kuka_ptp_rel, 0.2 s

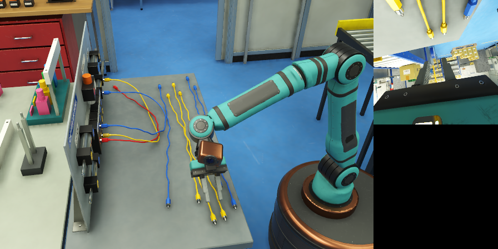R joints -28 11 98 58 71 -101, 620 502 943, -25 78 -58, -95 -31 0, 30. Camera 617 1256 1803, 9 -79 -61, -99 -11 0

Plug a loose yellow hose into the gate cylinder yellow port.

PTP_REL {A1 -0.13, A2 0.07, A3 0.16, A4 0.09, A5 -0.22, A6 -0.13}
